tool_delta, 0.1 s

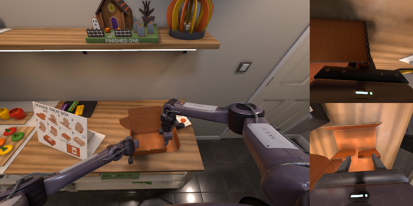R 66 707 366, -3 100 -3, 13 -2 -99, 65. L -168 764 369, -14 83 54, -99 -8 -13, 24. Base. Head -7 46. Camera 787, 0 72 70, 100 0 0

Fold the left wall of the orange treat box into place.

R502500508500501500502 L518499515498498501500 B500500500
